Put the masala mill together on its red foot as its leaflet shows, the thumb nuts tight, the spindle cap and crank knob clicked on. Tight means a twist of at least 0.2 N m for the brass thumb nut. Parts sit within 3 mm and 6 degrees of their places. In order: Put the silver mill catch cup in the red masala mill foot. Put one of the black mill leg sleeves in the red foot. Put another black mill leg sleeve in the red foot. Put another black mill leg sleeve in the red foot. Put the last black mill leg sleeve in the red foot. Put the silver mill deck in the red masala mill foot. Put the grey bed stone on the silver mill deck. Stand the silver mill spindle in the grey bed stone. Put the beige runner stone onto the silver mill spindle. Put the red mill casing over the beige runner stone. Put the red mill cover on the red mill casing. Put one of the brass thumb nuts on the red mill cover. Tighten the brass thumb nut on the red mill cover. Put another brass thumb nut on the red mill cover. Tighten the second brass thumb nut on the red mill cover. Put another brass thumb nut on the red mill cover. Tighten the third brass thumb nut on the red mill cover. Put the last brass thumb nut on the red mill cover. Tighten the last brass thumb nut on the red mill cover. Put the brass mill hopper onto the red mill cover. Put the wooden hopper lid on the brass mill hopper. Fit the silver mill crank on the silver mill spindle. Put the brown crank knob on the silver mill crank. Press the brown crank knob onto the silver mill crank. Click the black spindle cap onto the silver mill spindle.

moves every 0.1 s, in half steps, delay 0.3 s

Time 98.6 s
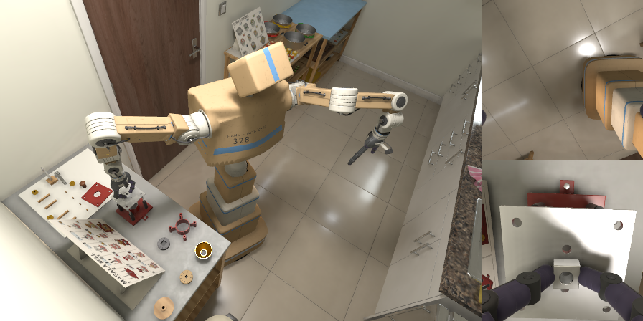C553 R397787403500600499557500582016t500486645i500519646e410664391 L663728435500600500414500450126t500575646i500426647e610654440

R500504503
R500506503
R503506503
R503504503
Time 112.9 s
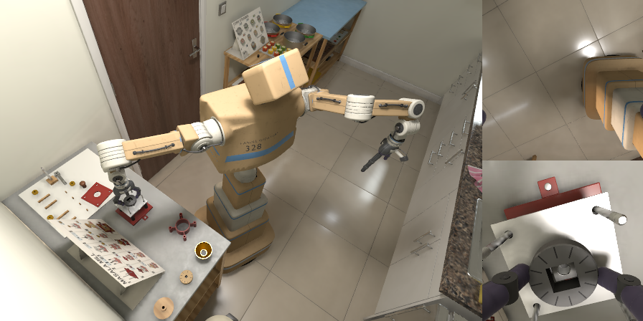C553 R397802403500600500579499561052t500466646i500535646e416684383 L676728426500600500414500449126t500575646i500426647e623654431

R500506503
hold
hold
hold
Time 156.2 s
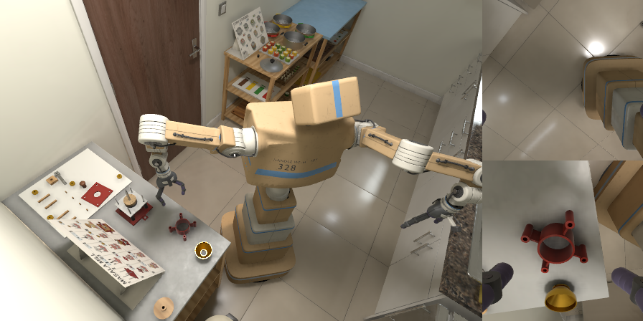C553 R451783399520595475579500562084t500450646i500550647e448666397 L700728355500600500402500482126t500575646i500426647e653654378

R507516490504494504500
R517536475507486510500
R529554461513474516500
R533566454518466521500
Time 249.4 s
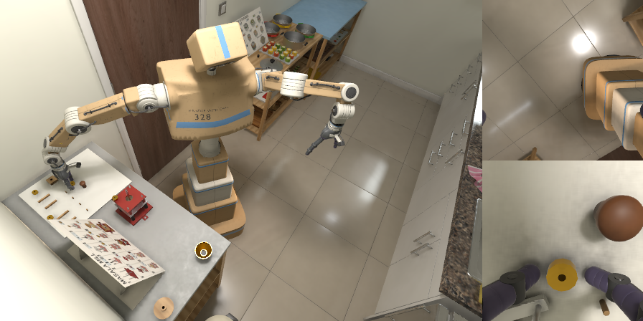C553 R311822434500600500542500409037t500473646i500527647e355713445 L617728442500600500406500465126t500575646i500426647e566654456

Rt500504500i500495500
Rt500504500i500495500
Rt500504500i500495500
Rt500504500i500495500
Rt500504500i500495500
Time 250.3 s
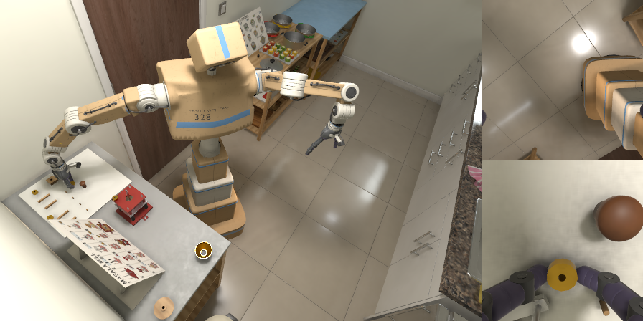C553 R311822434500600500542500409022t500480646i500518647e355712445 L617728442500600500406500465126t500575646i500426647e566654456

Ri500484494
hold
hold
R507472502499488499500
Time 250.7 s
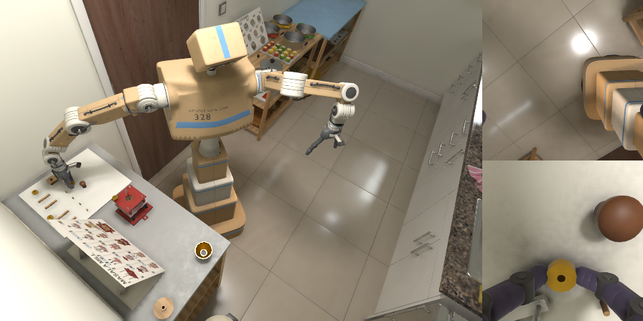C553 R311822434500600500542500409019t500481645i500516646e355713445 L617728442500600500406500465126t500575646i500426647e566654456

R514446500499474499500
R527434496500466500500
R544436493500460500500
R564446491500452500500
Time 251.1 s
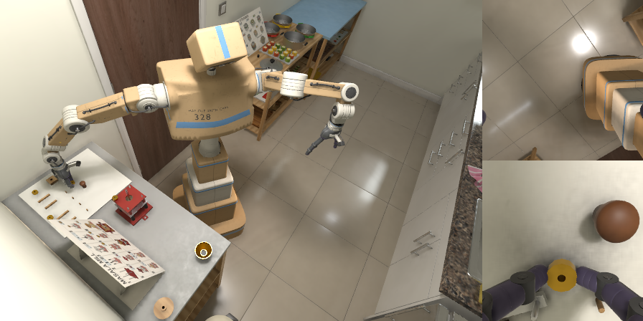C553 R312818434500600500548500412019t500481646i500517646e355710444 L617728442500600500406500465126t500575646i500426647e566654456

R579458490501444499500
R589462486501438499500
R591464484501436499500
R592466486501434499500
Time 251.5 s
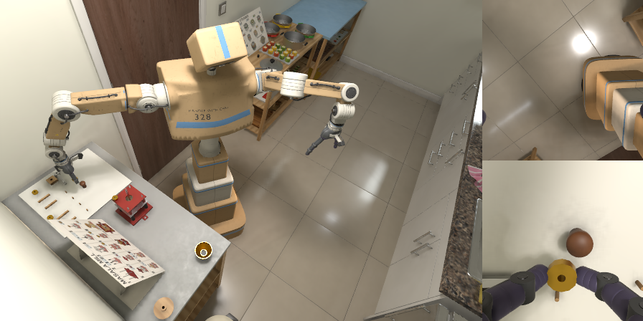C553 R323807432500600499574500433019t500481646i500517646e354690441 L617728442500600500406500465126t500575646i500426647e566654456

R591468487501432499500
R589468486500432497500
R591466484500432497500e523464480
R589468486500434500500
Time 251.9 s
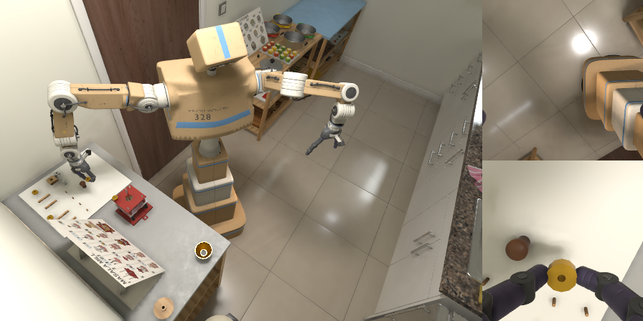C553 R343800428499600500597501475019t500481646i500517646e357676439 L617728442500600500406500465126t500575646i500426647e566654456

R594466487500432500500
R595464486500434497500
R598464486501434499500
R599464484501436499500
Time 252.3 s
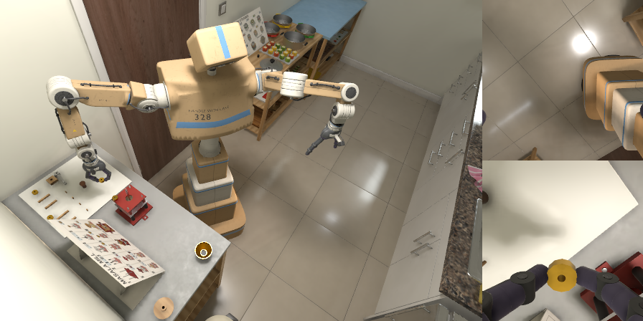C553 R363793425499600500596501527019t500481646i500517646e362668435 L617728442500600500406500465126t500575646i500426647e566654456

R596466484501442499500e527488468
R582470487500454500500e529492466
R559478492499470499500e524496473
R533490496500486497500e510500485
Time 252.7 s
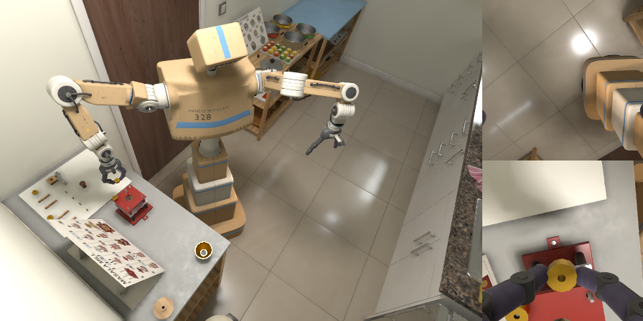C553 R384786421500600500572500570019t500481646i500517646e367663431 L617728442500600500406500465126t500575646i500426647e566654456

R511500500
hold
hold
R500496503
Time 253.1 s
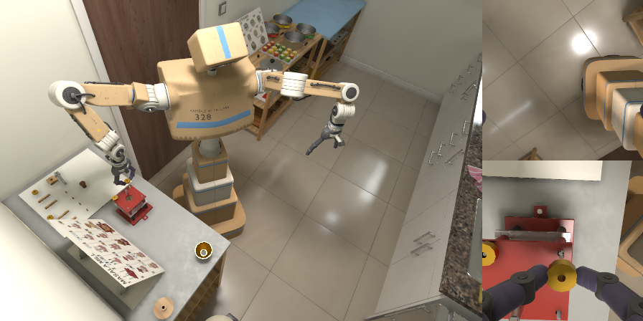C553 R395782419500600501557500582019t500481646i500517646e372661426 L617728442500600500406500465126t500575646i500426647e566654456

hold
hold
R500500503
R500504503
R500506503
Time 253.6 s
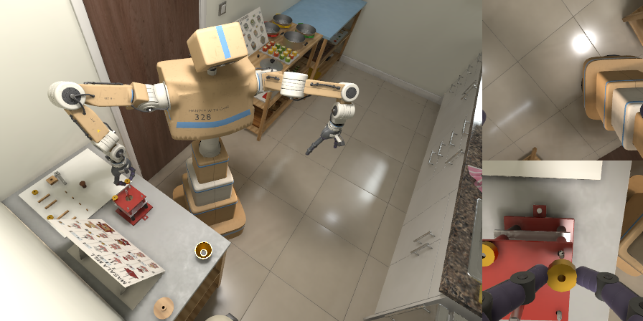C553 R395783419500600501557499582019t500481646i500517646e371662426 L617728442500600500406500465126t500575646i500426647e566654456

R500506503
R500508503
R500508503
R500508503
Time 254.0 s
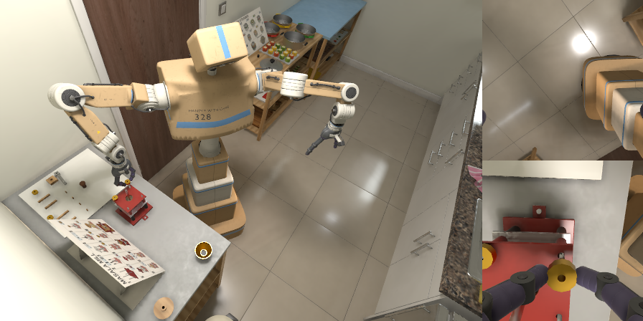C553 R394785419500600501557499582019t500481646i500517646e371664425 L617728442500600500406500465126t500575646i500426647e566654456

R501506501
R503506503
R501508504
R500508503
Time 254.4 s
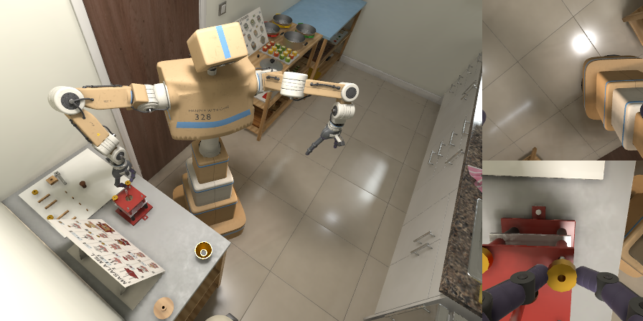C553 R394787419500600501557499582019t500481646i500517646e370666424 L617728442500600500406500465126t500575646i500426647e566654456

R500508503
R500508503
R501508501
R501506504
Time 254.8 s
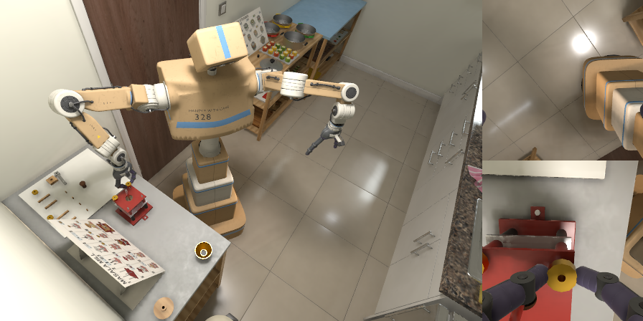C553 R394789419500600501557499582019t500481646i500517646e369669424 L617728442500600500406500465126t500575646i500426647e566654456

R501506504
hold
hold
hold
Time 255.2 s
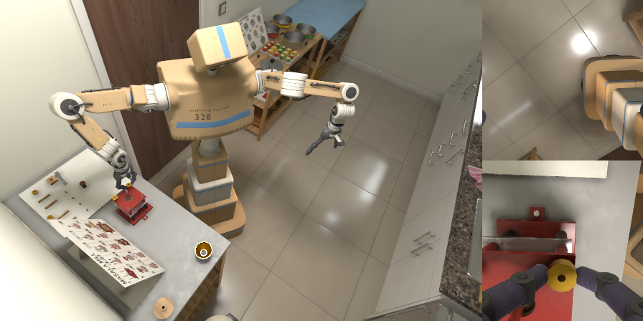C553 R394792419500600501557499582019t500481646i500517646e368672423 L617728442500600500406500465126t500575646i500426647e566654456

R500498503500518500500
R500498503500542500500t500511496i500485495
R500496503500574500500e500498500
R500496503500600500500
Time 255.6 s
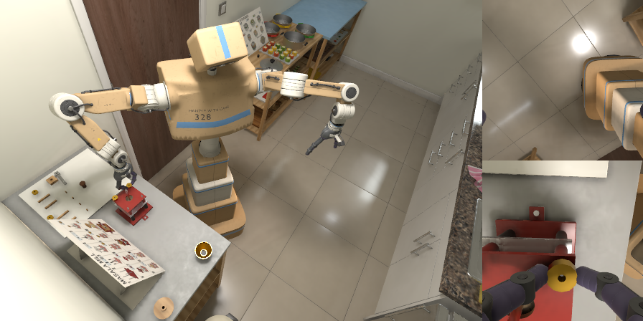C553 R394792419500600501559499581019t500481646i500517646e368673423 L617728442500600500406500465126t500575646i500426647e566654456

R500496503500614500500e499500501
R500496503500616500500
R501496504500616500500
R501496504500614500500e500504500
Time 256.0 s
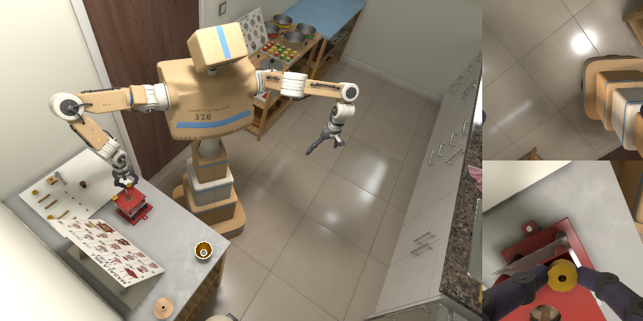C553 R394792419501600500595499533019t500482645i500517646e367673424 L617728442500600500406500465126t500575646i500426647e566654456

R501496504500616500500
R501496504500616500500
R501496504500614500500e500502500
R500494503500614500500
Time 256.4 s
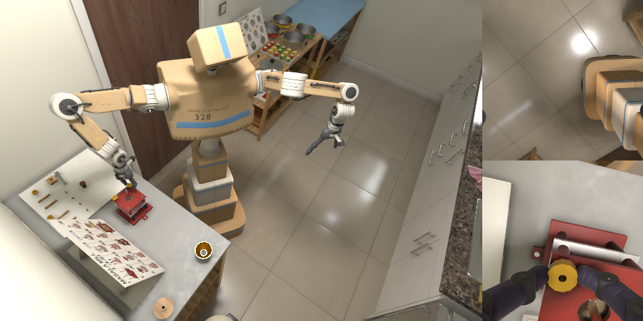C553 R394792419501600500586499448019t500482645i500517647e366673425 L617728442500600500406500465126t500575646i500426647e566654456

R503494503500614500500
R503496503500608500500
R500496503500568500500e503500497
hold
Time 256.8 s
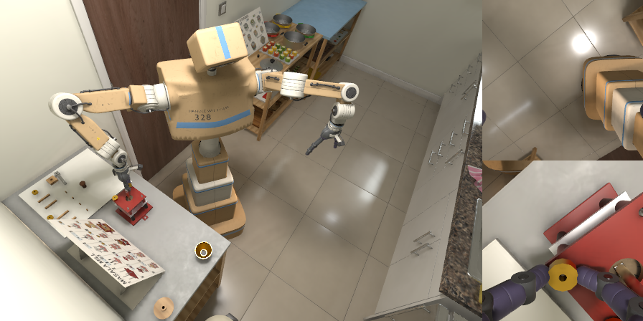C553 R394792419500600500516500401019t500482645i500518647e366674425 L617728442500600500406500465126t500575646i500426647e566654456

hold
hold
R501494504500494500500t500507498i500488496
R503494503500482500500t500502499i500496499
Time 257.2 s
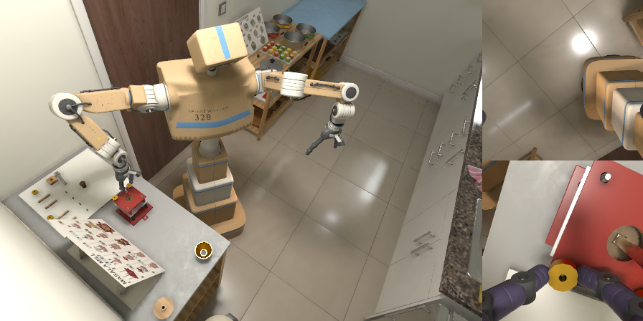C553 R394792419500600500475500403019t500482645i500518647e366674425 L617728442500600500406500465126t500575646i500426647e566654456

R503496503500444500500t500499500i500501500
R501496504500406500500t500497500i500503500
R500496503500388500500e506498494
R500496503500384500500
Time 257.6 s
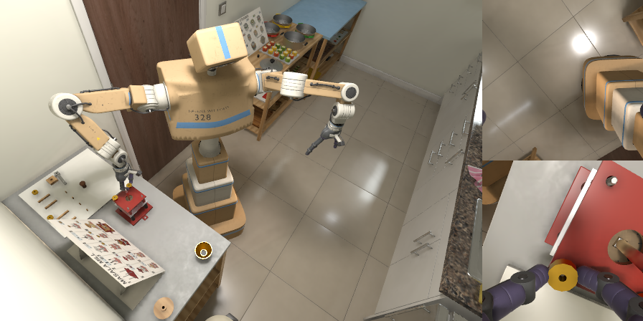C553 R394792419500600500487500401021t500481646i500518647e366674425 L617728442500600500406500465126t500575646i500426647e566654456

R500496503500384500500t500501500i500501500
R500496503499382499500t500501500e504494496
R500498503499384499500t500499500
R500498503500386500500t500499500
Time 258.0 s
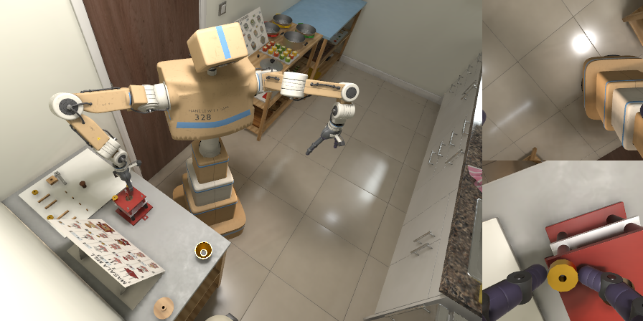C553 R395792419500600500565500424026t500478646i500521647e366674425 L617728442500600500406500465126t500575646i500426647e566654456

R500496503499386501500e507498493
R501496501499382501500
R500496503500382500500
R500496503500382500500e506494494
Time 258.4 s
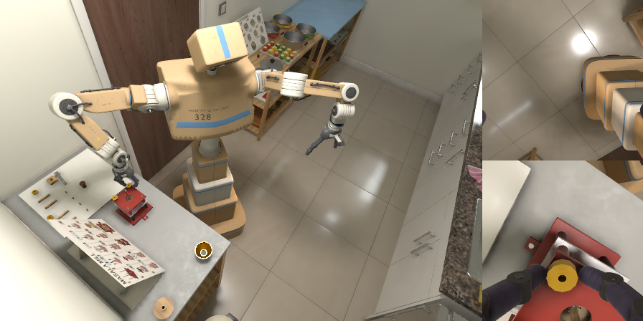C553 R394792419501600500600499502027t500478646i500521647e367673424 L617728442500600500406500465126t500575646i500426647e566654456

R500496503500382500500
R501498504500392500500
R500498503500434500500
R500496503
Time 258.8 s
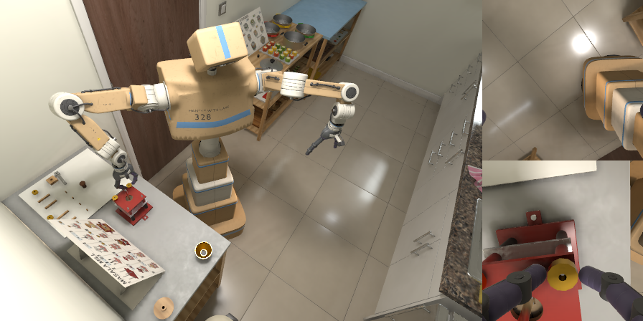C553 R394792419500600500561499579027t500478646i500521647e368672423 L617728442500600500406500465126t500575646i500426647e566654456

hold
hold
R500498503499506501500t500505500i500494499
R500498503499518501500
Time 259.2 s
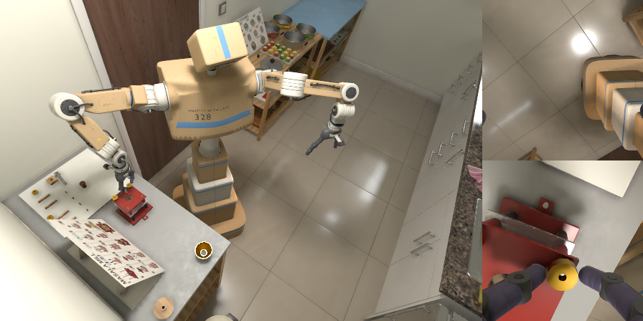C553 R394792419500600501525499597027t500478646i500521647e368672423 L617728442500600500406500465126t500575646i500426647e566654456

R501496504500556500500t500505500i500494499e503498497
R501496504500596500500t500502499i500496499
R501498504500614500500t500506497i500490496
R500498503500616500500t500510496i500485494e497504503
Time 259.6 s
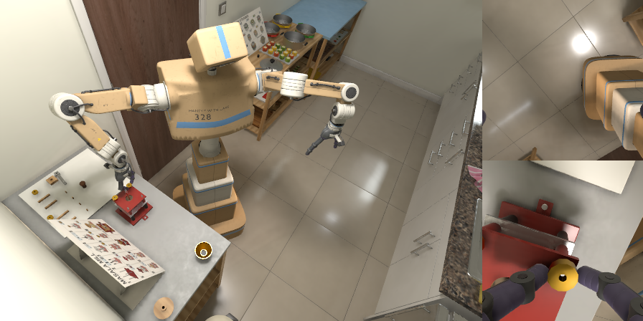C553 R394792419500600500536500593022t500481646i500519647e368673423 L617728442500600500406500465126t500575646i500426647e566654456

R500496503500616500500t500511496i500484494
R501496501500616500500t500511496e499502501
R501496501500616500500
R500496503500616500500e499502501
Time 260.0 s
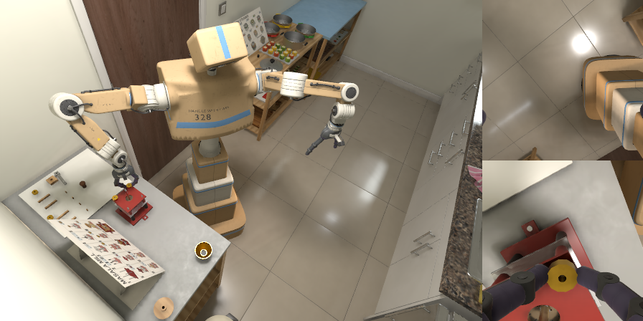C553 R394792419500600501594500534020t500482646i500518646e367673424 L617728442500600500406500465126t500575646i500426647e566654456

R500496503499616501500
R500496503499618501500
R501496504500618500500e500504500
R500496503499616499500
